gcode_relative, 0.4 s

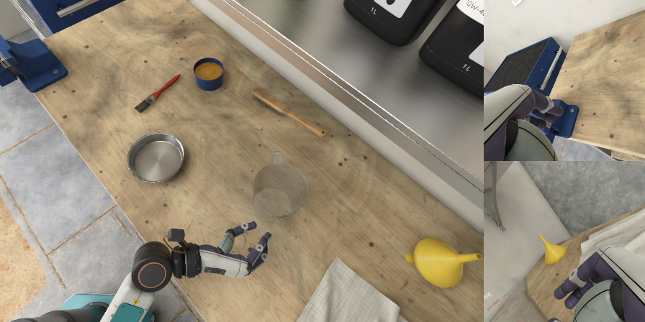R 279 -639 1003, 73 -62 -29, -64 -77 0, 21, tips 14 29 122, 22 66 123, 4 65 123, -12 66 120, -27 65 108. L 503 -44 1179, 0 0 -100, -100 0 0, 93, tips 15 10 122, 21 -103 119, 4 -105 123, -13 -106 119, -28 -102 98. Camera 167 -588 1587, 44 -1 -90, 4 -100 3

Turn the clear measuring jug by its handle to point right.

T1 G91 G1 X44.9 Y50.3 Z10.1 A0.3 B-2.9 C-14.8 S22.8
T1 M100 (index) -1.0 -1.4 0.2
T1 M100 (little) -0.4 2.0 0.2
